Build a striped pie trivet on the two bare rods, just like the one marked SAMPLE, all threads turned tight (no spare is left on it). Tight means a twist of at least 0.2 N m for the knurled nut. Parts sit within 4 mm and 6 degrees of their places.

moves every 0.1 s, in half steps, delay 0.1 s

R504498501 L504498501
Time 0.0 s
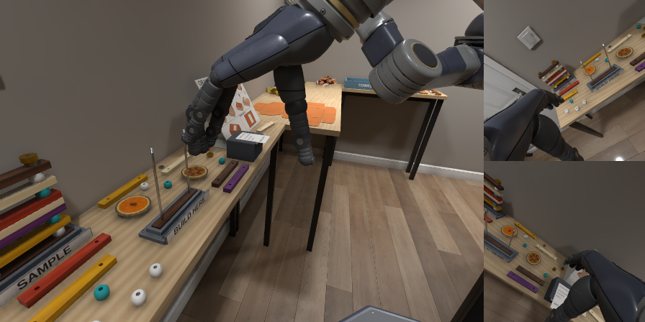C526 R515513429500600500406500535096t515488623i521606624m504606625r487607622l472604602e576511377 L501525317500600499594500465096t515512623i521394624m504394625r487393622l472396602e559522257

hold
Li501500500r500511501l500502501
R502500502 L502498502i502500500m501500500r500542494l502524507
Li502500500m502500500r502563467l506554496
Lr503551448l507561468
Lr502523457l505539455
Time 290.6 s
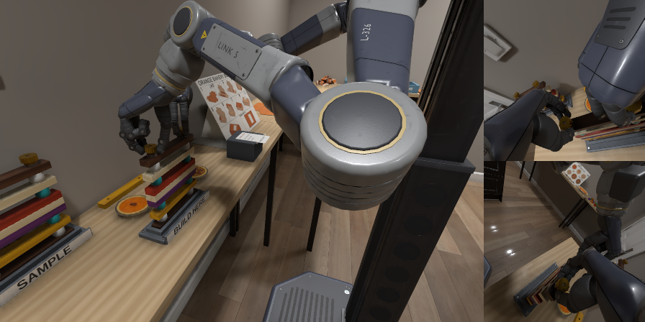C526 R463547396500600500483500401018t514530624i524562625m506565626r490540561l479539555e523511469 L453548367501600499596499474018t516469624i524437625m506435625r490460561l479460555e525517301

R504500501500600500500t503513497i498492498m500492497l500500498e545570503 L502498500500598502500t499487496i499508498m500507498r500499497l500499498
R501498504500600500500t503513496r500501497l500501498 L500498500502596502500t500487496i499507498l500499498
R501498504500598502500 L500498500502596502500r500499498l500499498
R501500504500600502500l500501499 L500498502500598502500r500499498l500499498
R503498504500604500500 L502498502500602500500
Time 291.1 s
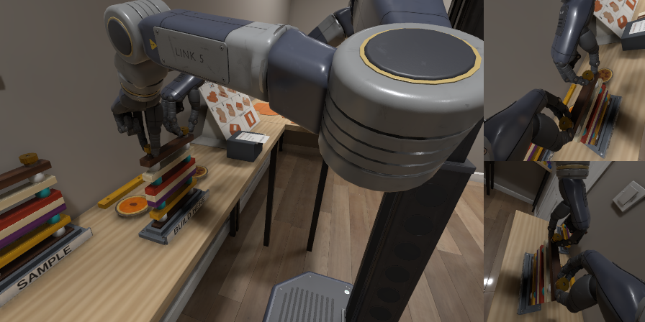C526 R463547395500600499411500454018t514531624i524563626m506565626r490541557l478540552e531523467 L453548367500600499539500408017t516469624i524438625m506435625r490458557l478459552e521507296

R503498504502606500500t502511497i498490497r500501499l500501499 L503498504500604500500
R503498504502608500500 L503500504500604502500r499499499
R503498504500608500500 L505500503500604500500e414468549
R505498503500596502500r499502499 L505500503500596500500
R505498503502556502500t501511497i499493498m500494498 L503500504500558500500
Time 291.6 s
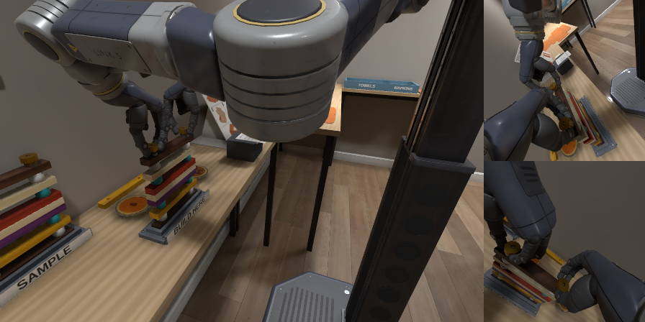C526 R463547395500600499412500547018t515530624i524562626m506564625r490542556l478541551e528519447 L453547367500600500448500415018t516469624i524438625m506436625r490457556l478458551e501501307

R507498503502520500500t501509498i499494498m500496498
hold
Rt501511497i499493498m500494498
Rt502513496i498491497 L505500503
hold
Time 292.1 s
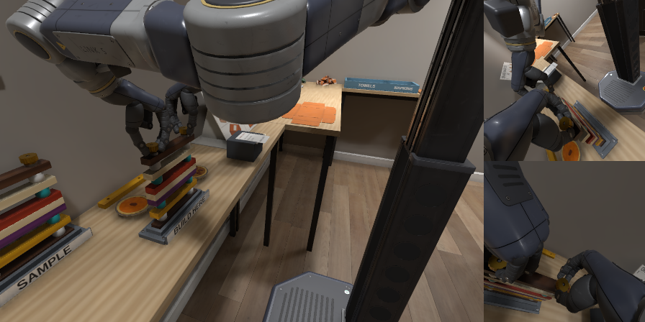C526 R463547396500600500417499555018t515530624i524562626m506564626r489543556l478541551e528518445 L453547367500600501441501419018t516469624i524438625m506436625r490457556l478458551e499500309

R502498502498496500500t501509498i499494498m500495498 Lt499491498i499504499m500504499
R502498502498492500500t500502500i500498500m500499500 L502502502498494500500t500497500i500501500m500501500
R504498501500480500500t500499500i500501500m500501500 L502502502498480500500t500501500i500499500m500499500
R504500501500446500500t500498500i500503500m500503500e504514550 L504502501498446500500t500502500i500498500m500498500e540516470
R504500501500412500500t499497500i500503500m500504500 L504500501500414500500t500503500i500496500m500496500
R505498503500398500500t499496500i500505500m500505500 L505498503500402500500t500503499i500494500m500495500r500500501e578528454
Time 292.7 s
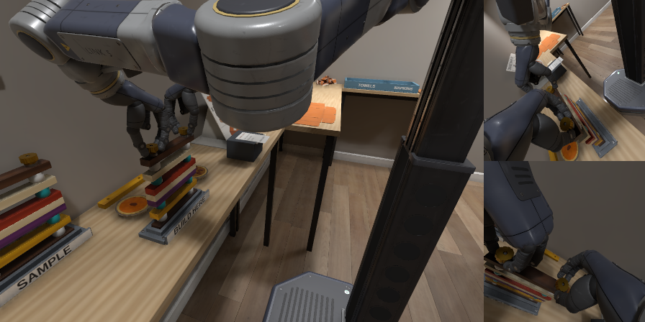C526 R463548395500600500404500529023t515527625i525565626m506566626r489543556l478541551e529521455 L453548367500600500466500406023t516473625i524436625m506434625r490457556l478458551e507504303

R504496501498396500500t500495500i500506500r500499502l501498503 L504496501500400500500t500503499r500503503l500500503
R502498502498396500500t500497500i499504500r500498506l501498505 L504498501500400500500t499503500r500502506l501502505e572516467
R502498502498396500500r500499504l500499504 L502498502500400500500t499501500r500501504l500501503
R500498500498398500500r500499506l500500502 L502498502500402500500i500499500r500500503l501502504e548536497
R500496500498400500500r500499505l500500502 L502498502500404500500r500500502l501501504
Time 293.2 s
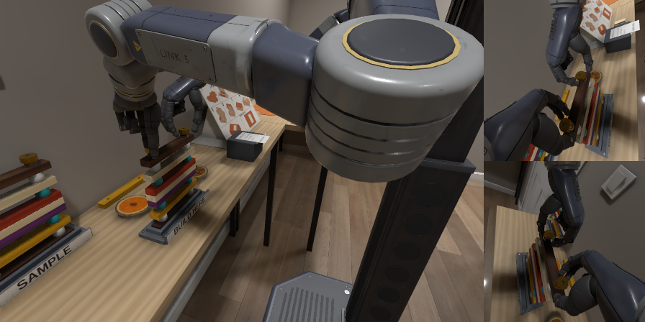C526 R464548396501600501421501438032t515523624i524571626m506570626r490542561l478540555e530522469 L453548367500600499555499417032t515477624i524430625m506430625r490460561l478460555e525510296

R500496502498400500500r500498503 L502498500500404500500l501501503e513546522
R502496502496402501500r500500502 L502500500500404500500r500500502l500500502
R502496500496404501500r500500501l501500502 L502500502500404500500r500500502
R502498500498406502500 L502500502498408500500r500500502
R502498500498434502500 L502498500498434500500r500500502
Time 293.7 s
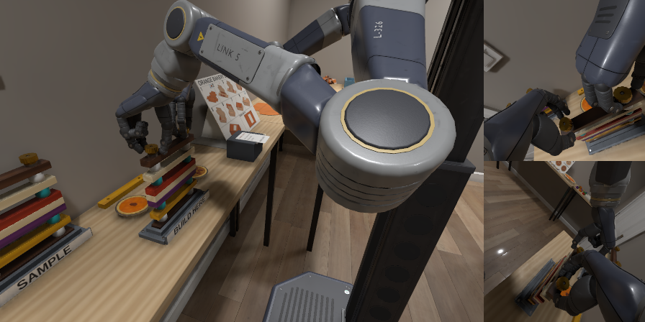C526 R463548396501600500501500400032t515523624i524571626m506570626r490540566l478539558e521509462 L453547368500600501600500490032t515477624i524430625m506430625r490460564l478461559e523522306

R502498502498472500500l500500501 L502500500498470500500e476502518
R505498503
hold
hold
hold
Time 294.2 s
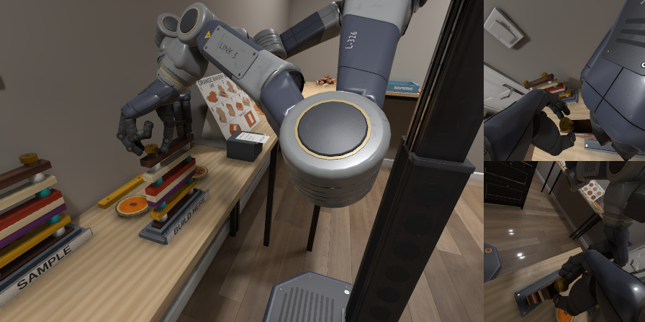C526 R463547396501600499522499402032t515523624i524571626m506570626r490540566l478539559e520506459 L453547367499600500599501512032t515477624i524430625m506430625r490460566l478461559e520522308

Rt500506500i500493500m500494500 Lt500495500i500506500m500506500
Li500505500m500505500
Ri500493500m500494500 Li499502499m500502499r500500499
Rt500505500i500494499m500499499 Lt500498500i500504500m500504500r500500501
Ri500498499 Lt500497500i500504500m500505500
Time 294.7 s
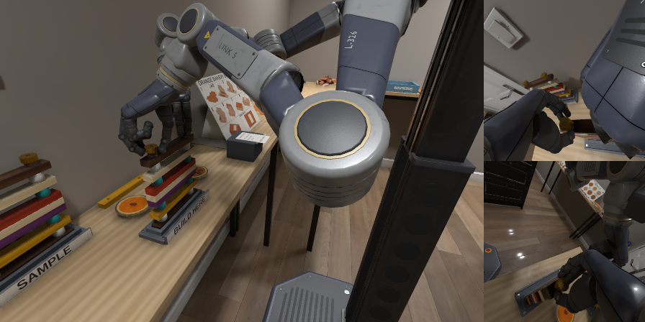C526 R463547395501600499521499402022t515528625i524564626m506565626r490540566l478539559e520506459 L453548367500600500599500512023t515472624i524434625m506434625r490460566l478461559e520522308

Rt500504499i499496499m500496499 Lm500501500
Rt501508497i499494498m500493498r500500497l501500498 Lt500499500i499500500m500501499
Rt501509497i499492498m500492498 Lt500494498i499502499m500503498r500500498
Ri499493498r500500497l501501497 Lt500491497i499504498m500506498r500500497l501500497
Rr500500497
R503498504502512500500t501510498l501500498 L504498501500512500500t500492498r500500497
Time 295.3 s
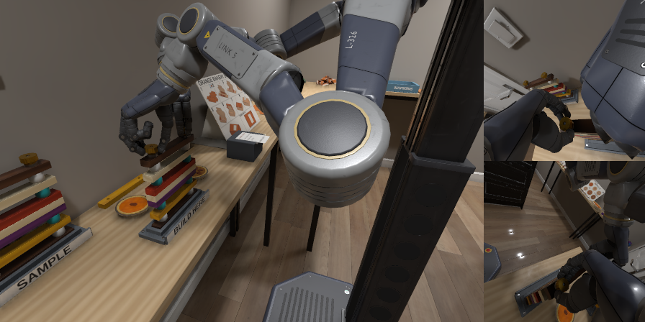C526 R463547395501600499521499402019t515530624i524563626m506564626r490540563l479540556e520506459 L453548367500600500599500512019t515470624i523437625m506436625r490460564l479461558e520522308

R503500504502548500500t501510497r500500497l500500498 L504498501500548500500i500504499r500500497l501500498
R505500503500580502500t501511497l500500498 L504498501500580500500r500500497l501500498
R505498503500594502500t501512496i499493498m499493497r500501497l500500498e538556553 L504498501500592500500t500491498i499505499m500506498r500500497l500500498
R505498503500596500500t502513496i499492498m499492497r500501497l500501498 L504498501500594500500t500489497i499506499m500507498r500500497l500500498
R502500502500596500500l500501498 L502498502502596500500t501488497l500500498
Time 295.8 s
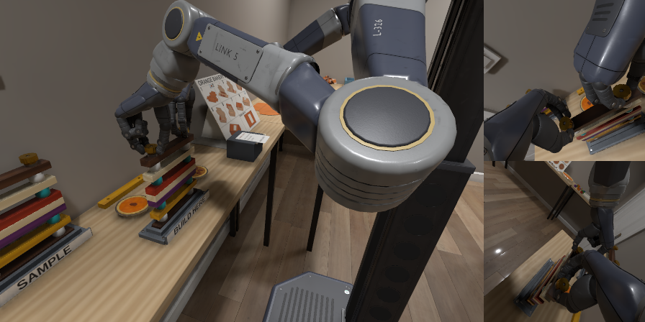C526 R464547396500600500463501407018t515530624i524563626m506565626r490541559l479540553e528518470 L453548367500600499589499455019t515470624i524437625m506436625r490460560l479461554e527514298

R500500502500596500500r500501498 L500498500502596502500r500499497l500499498
R501498504500598502500l500501499 L500498502502596502500
R503498504500602502500 L502498502500600500500i499506498l500499499
R503500504500604500500t501512497r500502499 L505500503500604500500
R503498504500606500500e484486434 L505500503500606502500t499488497r500499499l500499499e421472536
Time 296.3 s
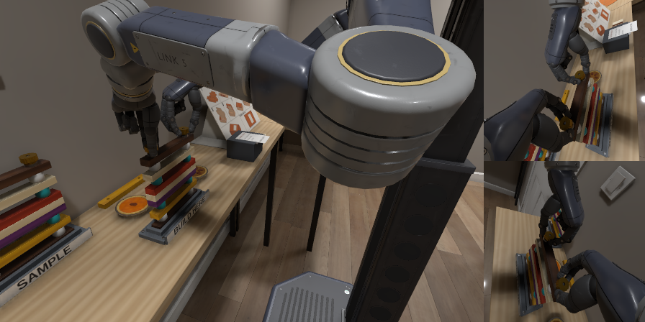C526 R463548395500600500404500473018t516530624i525563626m506564626r490542556l478542551e531523463 L453548367500600499518499402018t516470624i524437625m506436625r490459557l478459552e515507300

R501498504500606500500 L504500501500606502500
R501498504502606500500 L502500502500604500500e415464553
R505498503502578502500 L503498504500578500500r499498499
R505498503500536502500t500514496m500494498 L505498503500536500500
hold
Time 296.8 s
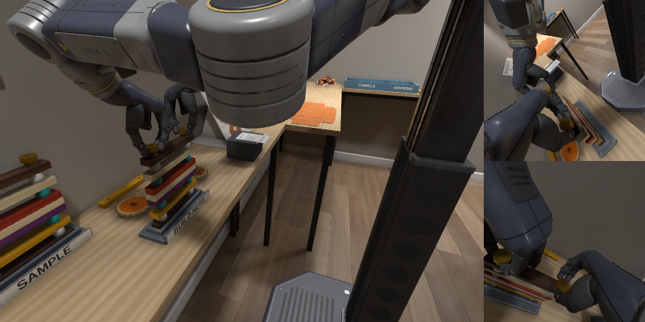C526 R463548395499600500415499553018t516529624i525562626m506563625r490543556l478542551e527518446 L453548367500600500439500421018t515471624i524438625m506437625r490458556l478458551e498500310

hold
Lt500491497i499503499m500504498
Lt500490497m500505498
Rt500513496 Lt500489497i499504499
R502498502500496500500t500506498i499497499m500497499 L502500502500496500500t500495499i500502499m500503499
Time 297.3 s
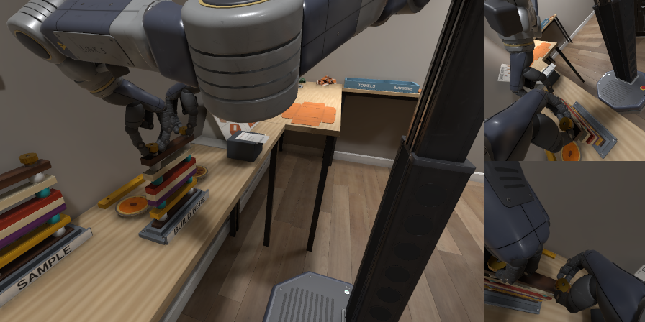C526 R463547395499600500416500555018t516529624i525562626m506563626r490543556l478542551e527518446 L453547367500600500439500421019t515471624i523437625m506436625r490457556l478458551e498500310

R505498503500490500500t500499500i500501500m500501500 L503500504500490500500t500500501i501500500m500500501
R505498503500462500500t500499500i500502500m500502500 L503500504500464500500t500502500i500498500m500498500
R503500504500426498500t500498500i500503500m500503500e508518566 L504500501500428500500t500502500i500497500m500497500e555520459
R505500503500402500500t500497500i500503500m500504500 L504498501500406500500t500503499i500496500m500495499
R506498501498396500500t499495500i500507500m500506500r500498502l500499502 L504496501500400500500i500496500m500496500
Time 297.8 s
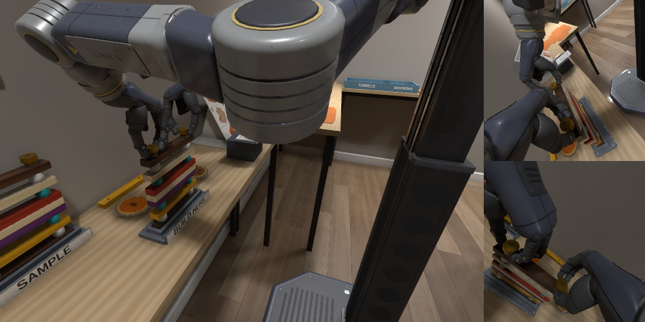C526 R463548396500600500401500511025t516526624i525565626m506567626r490543556l478542551e529521457 L453548367500600500482500402025t515475624i524435625m506433625r490457556l478458551e509504302

R504498499498394500500t499496500i499505500m500504500r500499504 L504496501500398502500e577524464
R502498500498394500500t499498500r500498507l501498505 L502498500500398500500t500501500i500498500m500498500r500501502l500501501
R502496500498396500500l500499504 L502498502500400500500i500498500r500502506l501502505e557526487
R502496500498400502500t500501500r500500504l500500503 L502498502500402500500m500499500r500501505l500501504e543544506
R502496500496400503500r500500502l500500502 L502498502500404500500r500501503l500501503
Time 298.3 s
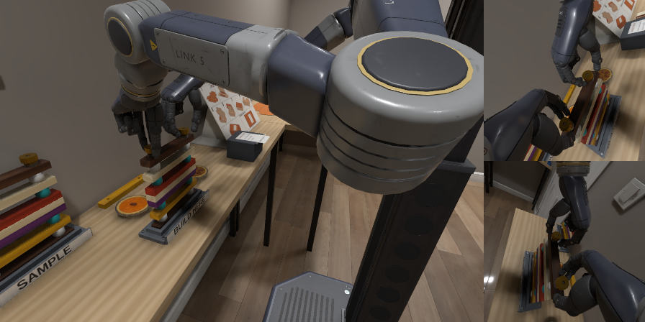C526 R464548396501600501433502425033t515523624i524570626m506570626r490541563l478540556e530520470 L453548367500600499568499427031t515476624i524431625m506430625r490459561l478460555e526512297

R500496502496400501500r500500502 L502498502500404500500i500499501r500500502l500500502
R500494500496402501500l501500502 L502498502500404500500r500500502
R502496500498406500500r500500502 L502500500500404500500r500500502l501500502
R502498500498418500500r500499501l500500501 L502500498498418500500r500500502
R504498499498452500500l500499501 L502500500498452500500r500500502l501500502
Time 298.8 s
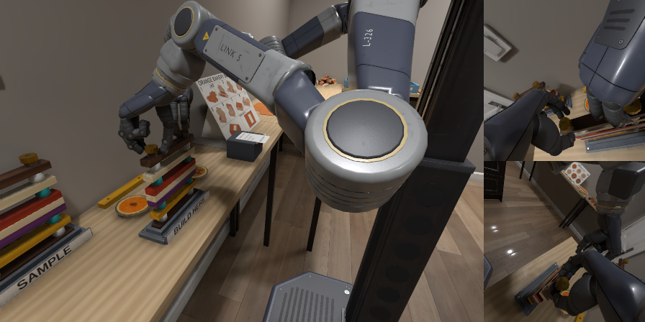C526 R463548396501600500514500401032t515523624i524570626m506570626r490541566l479540559e520507461 L453547368500600500600500504032t515477624i524430626m506430625r490459563l478460557e522523307

R504498501 Lr500500502
hold
Lr500501501l500501501
hold
Rt500502500i500497500m500498500 Li500503499m500501500
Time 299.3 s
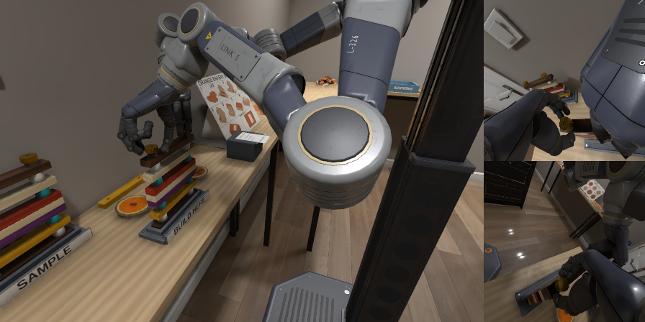C526 R463547396501600500521500402032t515523624i524570626m506570626r490540566l478539560e519505459 L453547367499600500599501511032t515477624i524430626m506430625r490460566l478461559e521524308

Rt500505500i500493500m500494500 Lt500491500i500506499m500509500
Lt500490501i500506500m500510501
Rt500504500i500493500m500494500 Lt500494500m500505500
Rt500504500i500498499m500499499 Lt500502500i500504500m500499499
Rt500504500 Lt500496499i500501500m500504499
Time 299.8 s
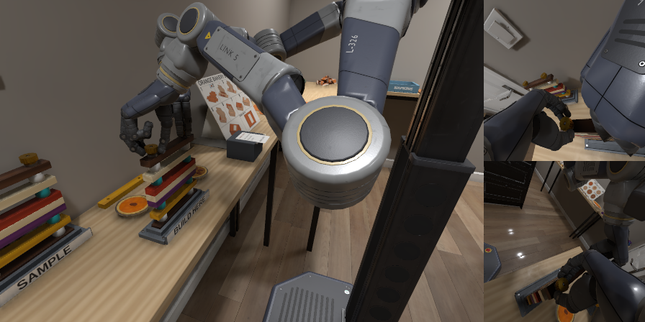C526 R463547395501600500521500402021t515529624i524564626m506565626r490540566l478539560e519505459 L453547367500600500599500510021t515472625i524436626m506435626r490460566l478461560e521523308

Rt500501500i500496499m500497499 Lt501490498i499503499m500507498r500500499l501499499
Rt500506498i499492498m500493498r500500499l501500499 Lt501486497i499503499m500509498r500500497l501500497
Rt501511496i498489497m500491497r500500497l501500497 Lt501488497l501499497
Rt501513496m500491497 Lr500500497
Rr500500497l501500497 Li499504499m499508497r500500497l501500497
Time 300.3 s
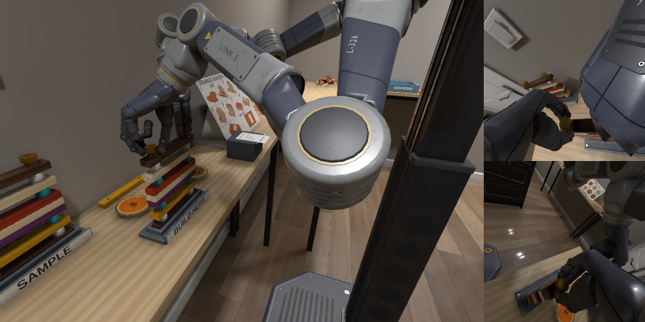C526 R463548395501600500521500402018t515530624i524562625m506564625r490540563l479539557e520505459 L453548367500600500599500510019t515470625i524437625m507436626r490460563l479460557e521523308

R503498504500528500500r500500497l501500498 L502500502500528500500l500500498
R503498504500566500500l500500498e528546554 L502500502500566500500r500500497l500500498e534472456
R505498503500590502500m500493497r500500497l500500498 L504498501500590500500t500489497r500499497l500500498
R505500503500598502500 L506498501500598500500t499488496i500505498m500508497l500499498
R505500503500598500500r500501497l500501498 L504500501500598500500t499486496i500506498m500509497r500499498l500499498
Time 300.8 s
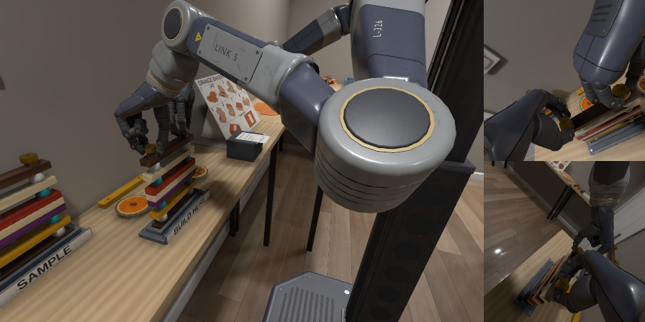C526 R463548395500600500463500407018t514530624i524562625m506564625r491540559l479539554e527516470 L453548367500600499588499453018t516470624i523436625m506436626r490459558l479460553e527516299

R503498504500596500500 L502500502502598500500r500499498
R501498504500598500500 L500500502502598500500l500499499
R501500504500600500500t503513496r499501499l500501499 L500500502502600502500r500499499l500499499
R503498504500602500500 L503500504500604502500
R505498503502604500500e485492440 L505500503500606500500
